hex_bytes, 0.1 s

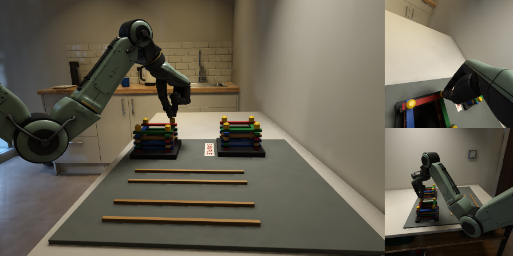R -68 155 768, 0 100 0, 74 0 67, 0, tips 20 48 149, 22 63 151, 8 52 89, -13 48 80. Base. Camera 284, 0 26 96, 100 2 0

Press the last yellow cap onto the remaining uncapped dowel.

80380181B800800800FFF8007E78108008168118008007F3800800800800800800
